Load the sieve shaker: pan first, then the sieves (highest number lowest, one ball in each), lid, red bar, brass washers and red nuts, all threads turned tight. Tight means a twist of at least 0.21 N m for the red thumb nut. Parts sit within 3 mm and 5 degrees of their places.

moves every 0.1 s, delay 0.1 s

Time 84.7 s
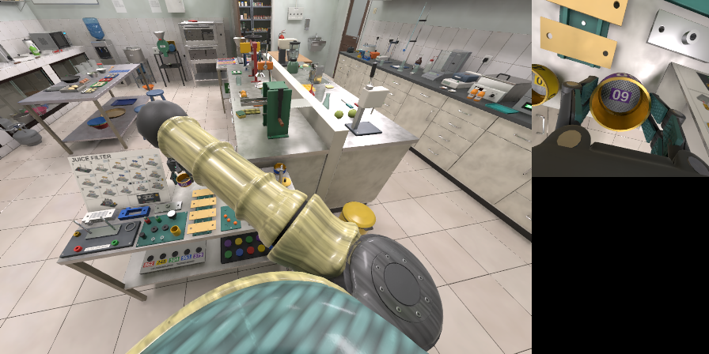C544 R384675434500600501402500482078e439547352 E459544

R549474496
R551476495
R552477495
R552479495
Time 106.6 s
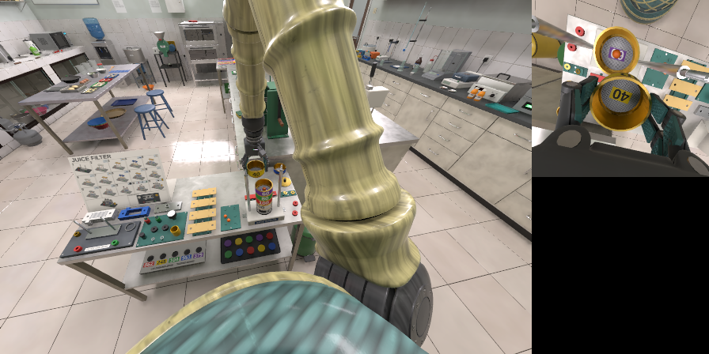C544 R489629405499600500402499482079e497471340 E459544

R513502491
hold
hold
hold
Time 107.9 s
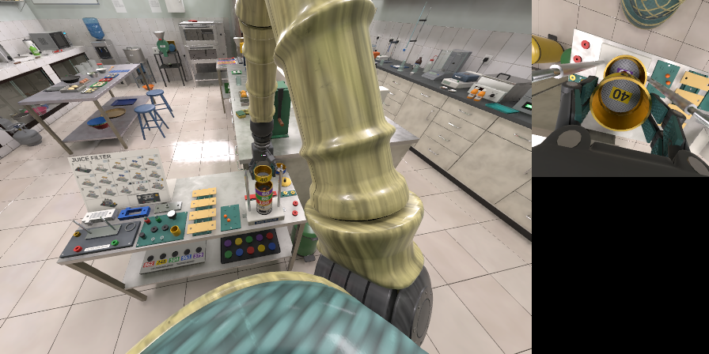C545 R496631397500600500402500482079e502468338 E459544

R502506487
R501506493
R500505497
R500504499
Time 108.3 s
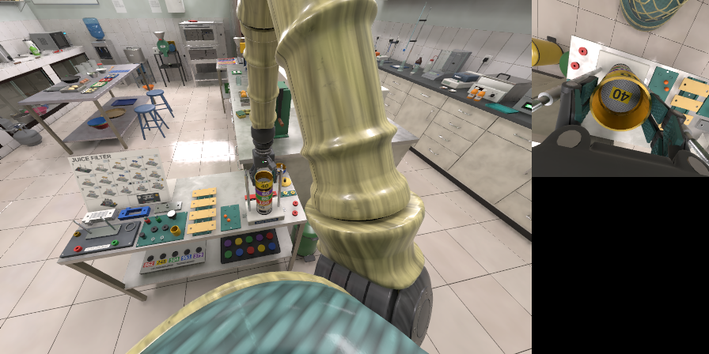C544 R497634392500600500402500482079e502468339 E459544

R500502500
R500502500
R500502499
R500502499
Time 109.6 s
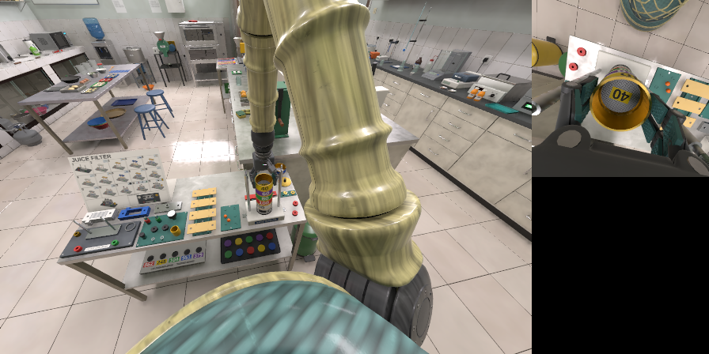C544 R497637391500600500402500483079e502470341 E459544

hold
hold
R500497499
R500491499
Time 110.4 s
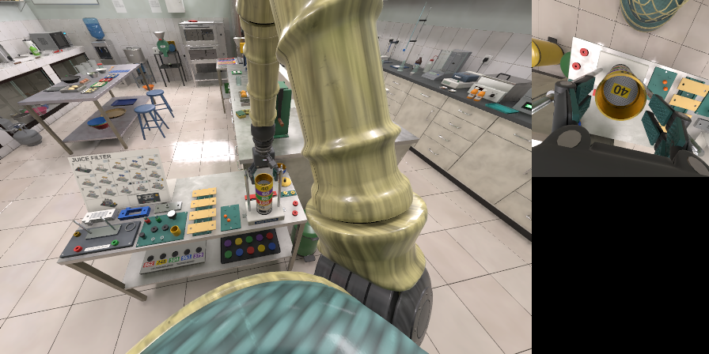C544 R497630392500600500402500483087e502467336 E459544

R492488525500498500461
R487494532500498500500
R482500533500497500475
R477507532500496500500
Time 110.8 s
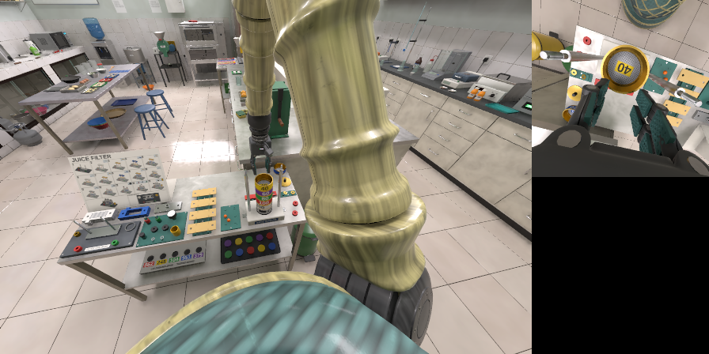C544 R493625403500600500402500480044e501467336 E459544

R472512529501496500500
R469518525501496500500
R466524519500494500500
R464528513500493501500
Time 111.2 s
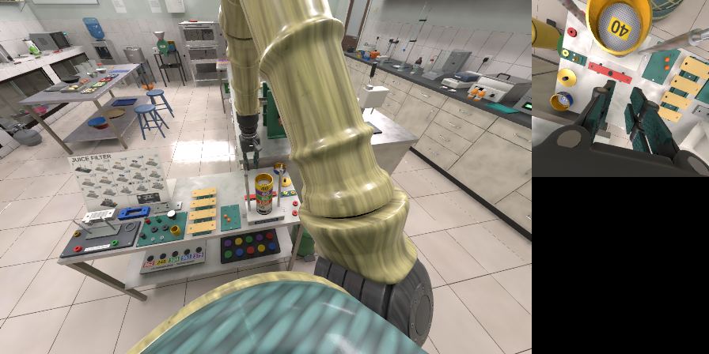C544 R481632415501600500404500474027e494475344 E459544

R462531507501493501500
R462534500501492501500
R462536492501491500500e472527510
R464538485501491500500e472526507
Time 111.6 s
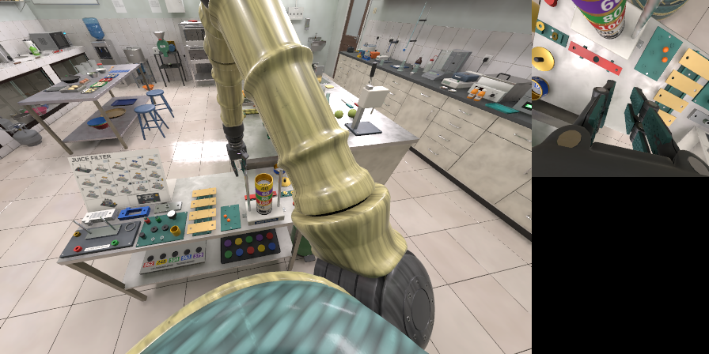C544 R465645417500600500407500463027e485486352 E459544

R467539479500491501500e475524506
R472539473500490501500e479523506
R478538467500490501500
R484537462500490501500
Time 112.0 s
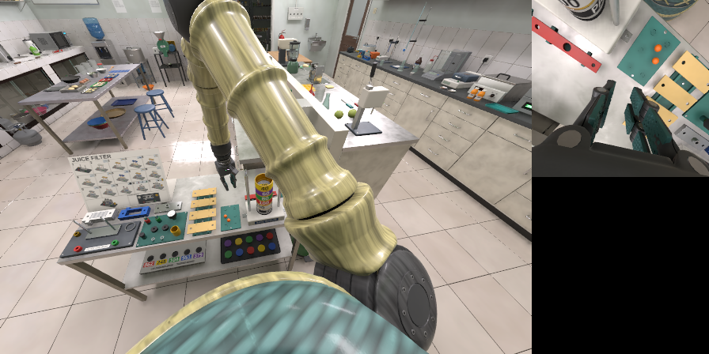C544 R451662408500600500414500450027e473497355 E459544

R489534460501491501500
R493533459500492500500
R496528462500493500500
R499523468500494500500
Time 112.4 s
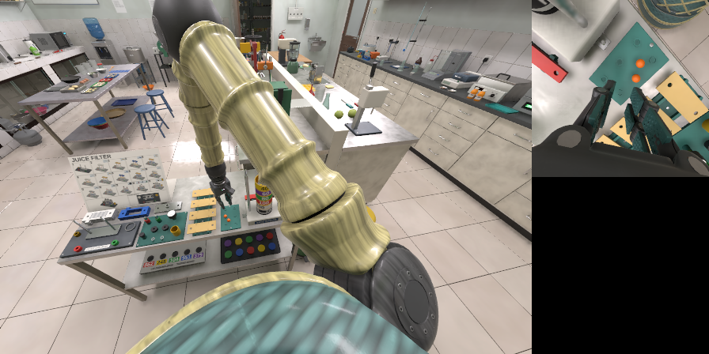C544 R447677391500600500421500439027e466505356 E459544

R500515478
R500507490
R500501498
hold
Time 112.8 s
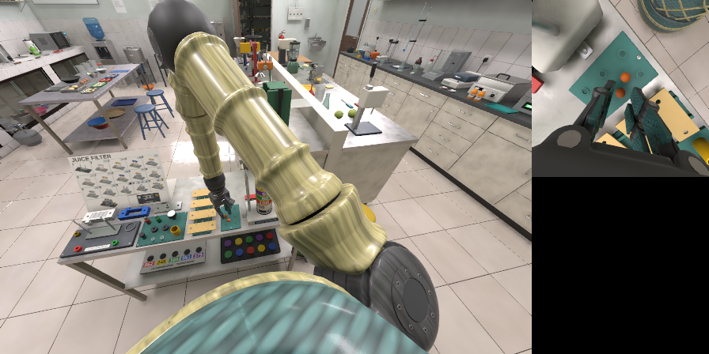C544 R447683383500600500423501436027e462509355 E459544

R500499500500499500500
hold
hold
hold
R500506500
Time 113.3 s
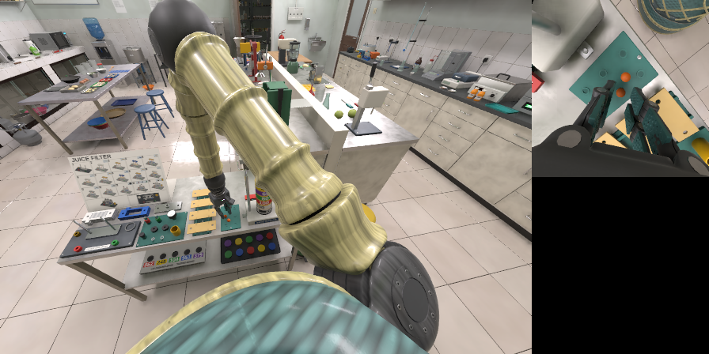C544 R447683383500600500424500435027e463509355 E459544

R500512499
R500514499
R500512500
R500509500
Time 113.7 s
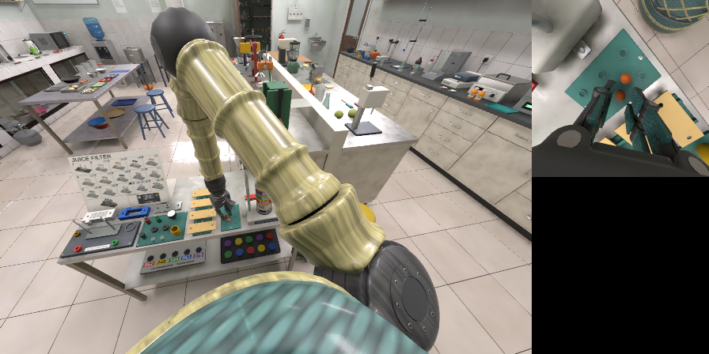C544 R447687383500600500424500435027e462512357 E459544

R500505500
hold
hold
R500500499500500500472
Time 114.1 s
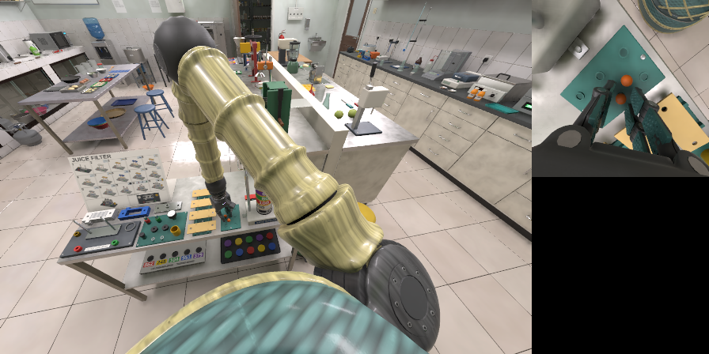C544 R447689383500600500424500435027e461515358 E459544

hold
hold
R500500500
R500499500
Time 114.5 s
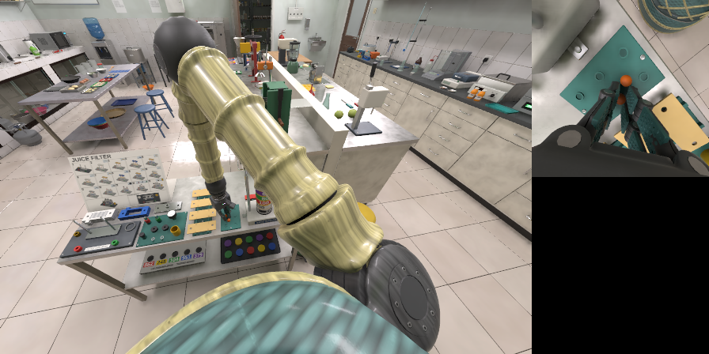C544 R447690383500600500424500435014e461515358 E459544

R500495500
R500489500
R500482500
R500475500500501500500
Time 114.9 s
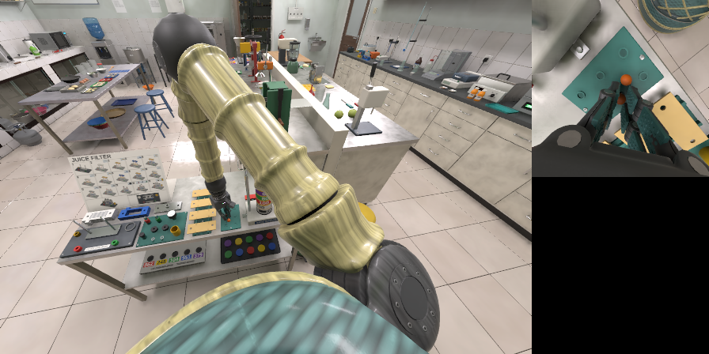C544 R447688383500600500424500435014e462513357 E459544

R501467503500502500500
R503459507500504500500
R505452510499506500500
R507448513500508500500
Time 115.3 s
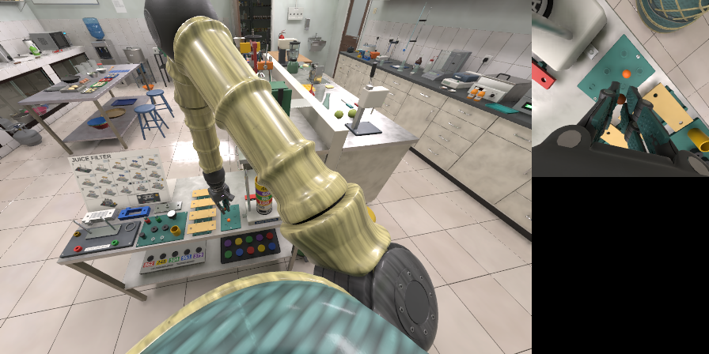C544 R448674385500600501422500438014e466502352 E459544

R510447515500509500500
R512449516500510499500
R515450518499511499500
R520453519500511500500e518473480
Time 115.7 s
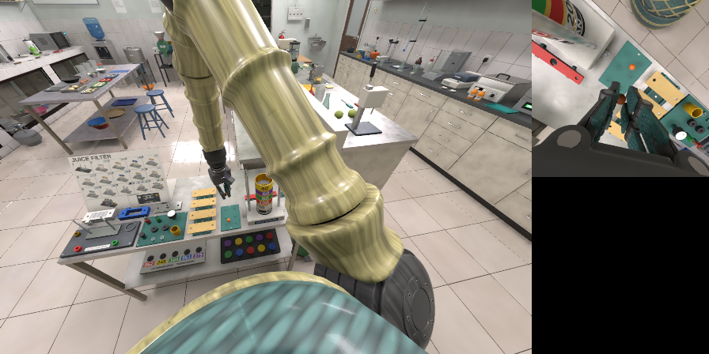C544 R452651391500600501414500449014e474486343 E459544

R526457521500510500500
R531460521500510500500
R535466519500509499500
R539473517500509499500
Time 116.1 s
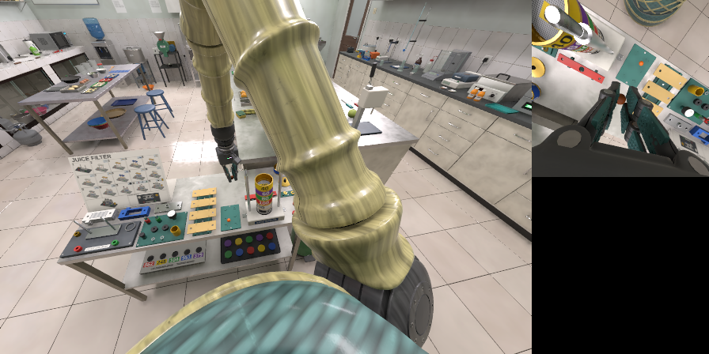C544 R462632399499600500407499463014e484475336 E459544

R539480512500508499500
R539484506500507500500
R537490497500506500500
R536494489500506499500
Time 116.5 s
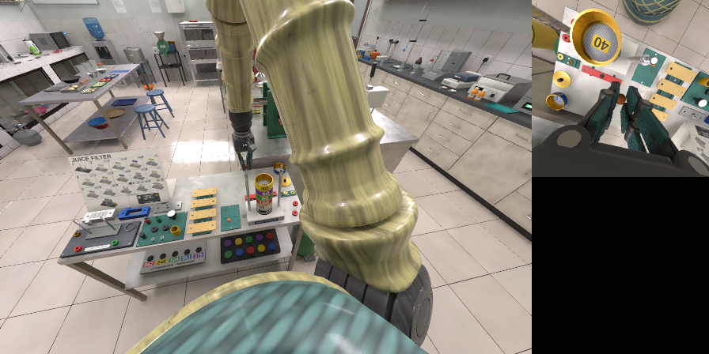C544 R479622405499600500403499474014e494468334 E459544

R531500481500505499500
R526505475500503499500
R521510474500502499500
R516514477
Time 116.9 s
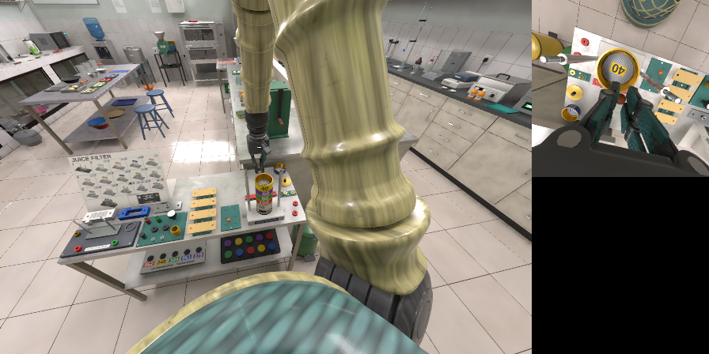C544 R493622397500600500402500481014e502464332 E459544

R508520486500501500500
R502524495
R500524500
R499520501
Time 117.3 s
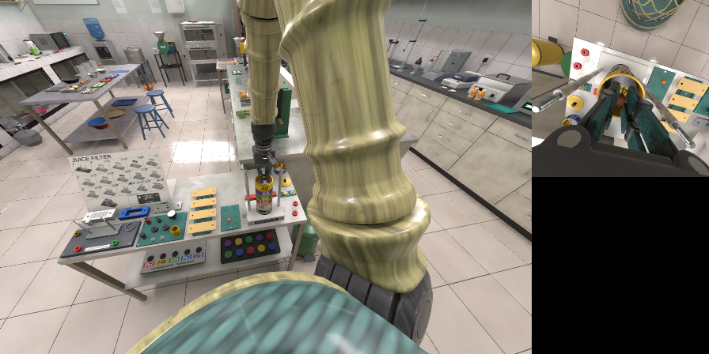C544 R497630391500600500402500483014e503466336 E459544

R500514499
R500509499
R500506499
R499504500
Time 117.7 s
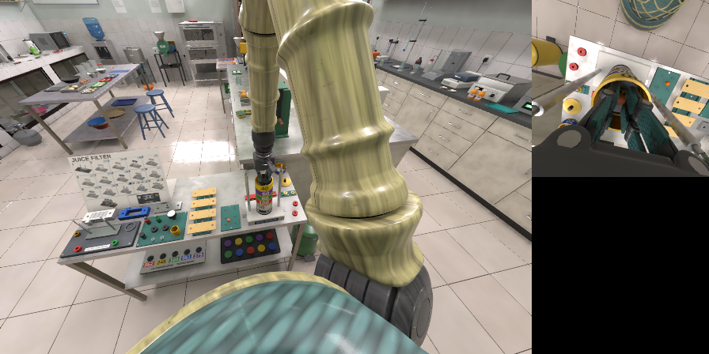C544 R498637391500600500402500483014e503470342 E459544

hold
hold
hold
R500501500500500500510
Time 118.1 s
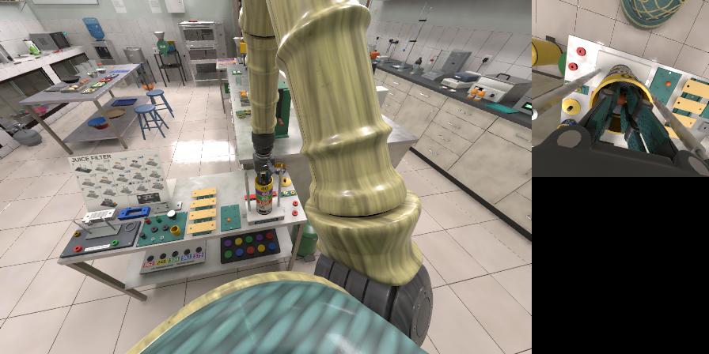C544 R497638391500600500402500483014e503471343 E459544

R500501500500500500508
hold
hold
R500496499
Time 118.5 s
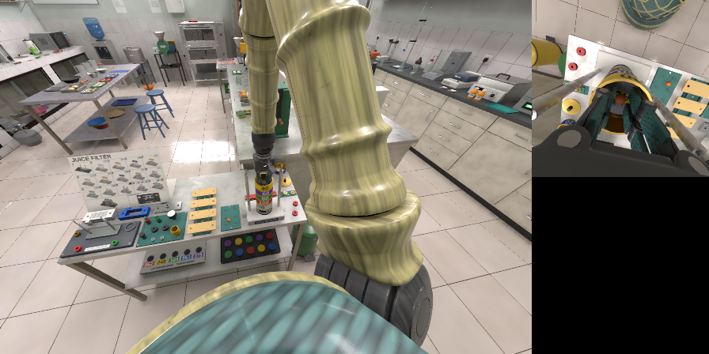C544 R497638391500600500402500483022e503471343 E459544

R500491499
R500484499
R500478500
R500475500
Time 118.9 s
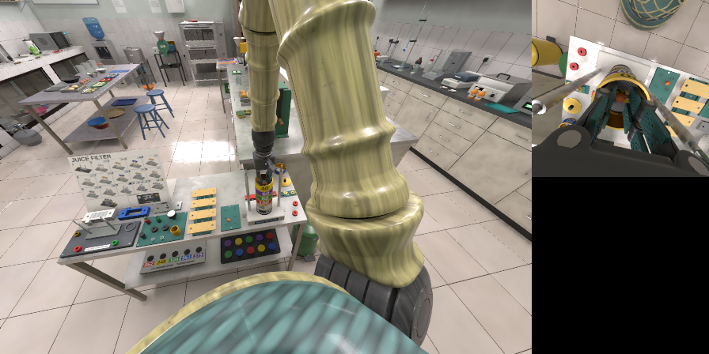C544 R498635391500600500402500483022e503469340 E459544

R500475500
R499478506e497491483
R497483517
R495490529
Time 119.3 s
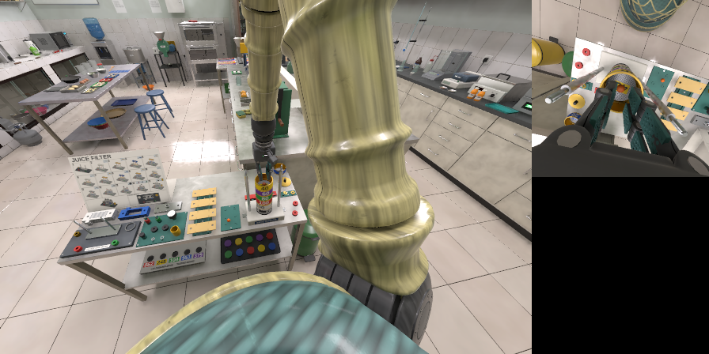C544 R497625392500600501402500483022e503463331 E459544

R496497538
R497503543
R499508544
R501514544
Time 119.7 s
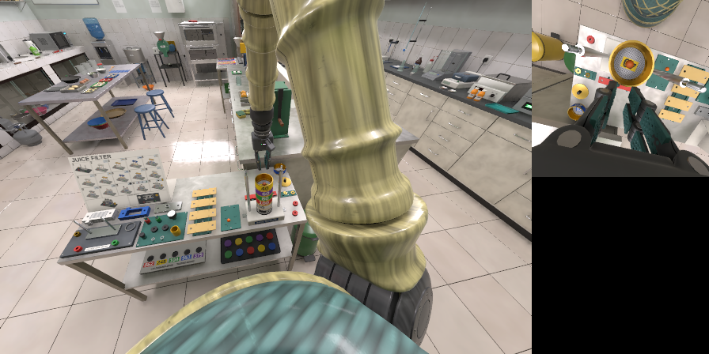C544 R496622407500600500402500483022e502467337 E459544

R503519545
R506523543
R509527541
R512531539
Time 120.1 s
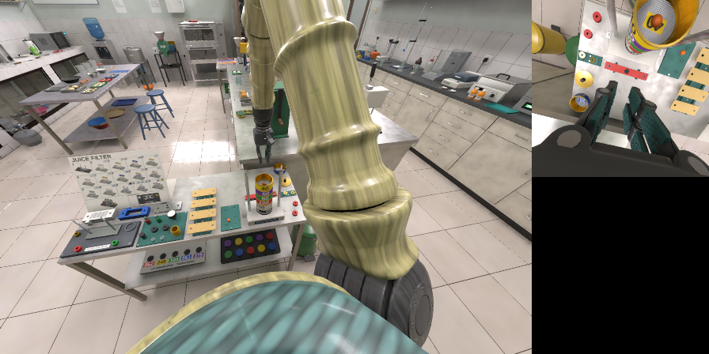C544 R497630426500600500402500482022e503478352 E459544

R515534537
R517537536501500500519
R518538534
R519539533501500500537
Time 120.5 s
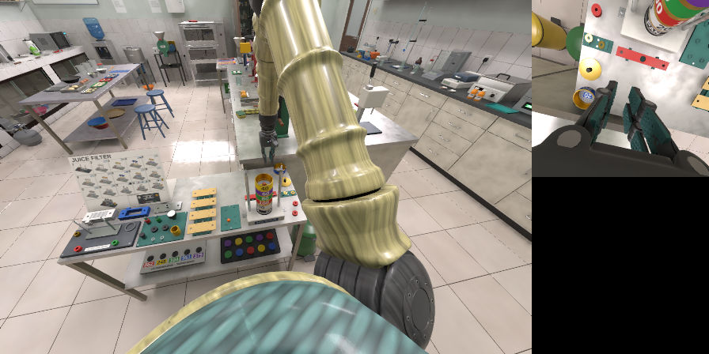C544 R503644442500600499402500482022e506492368 E459544

R520540533
R520540532501500500522
R520540531
R520539530501500500525
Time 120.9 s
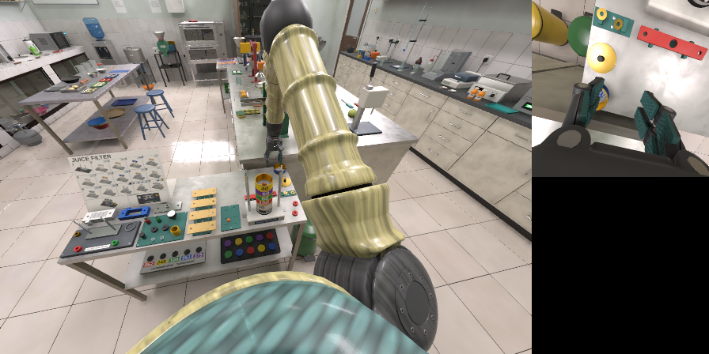C544 R512661457500600499402500482070e512510382 E459544

R519536528
R516531525
R513526520
R509518513e504523509
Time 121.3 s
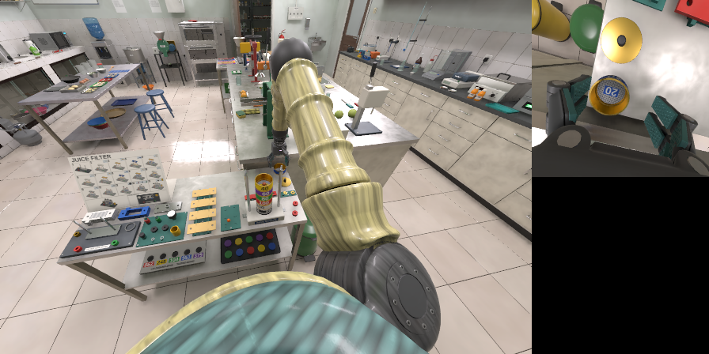C545 R520677469500600499402500482095e517528391 E459544

R503507506
hold
hold
R500499498
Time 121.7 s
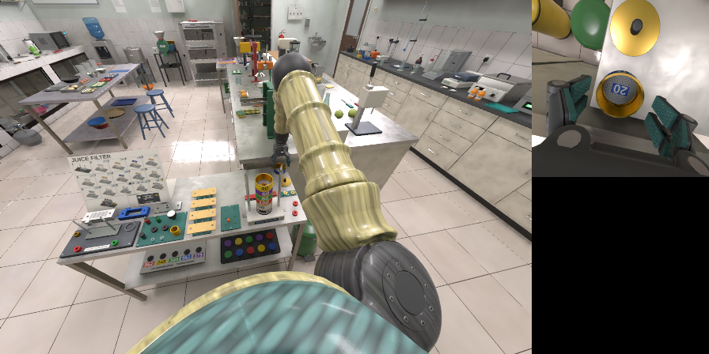C545 R522682473500600500402500482095e518534393 E459544

hold
hold
hold
hold
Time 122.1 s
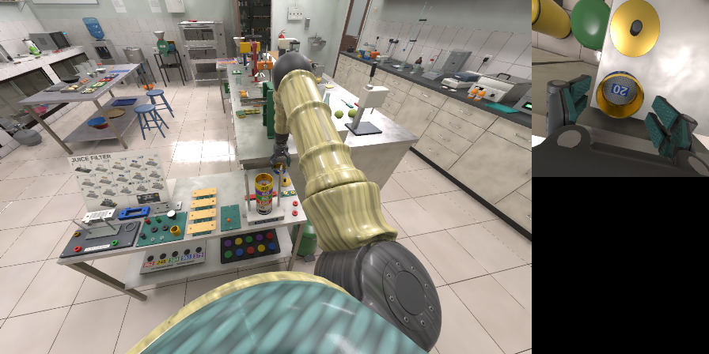C545 R523682473500600500402500482095e518533393 E459544

hold
hold
R499499499
hold
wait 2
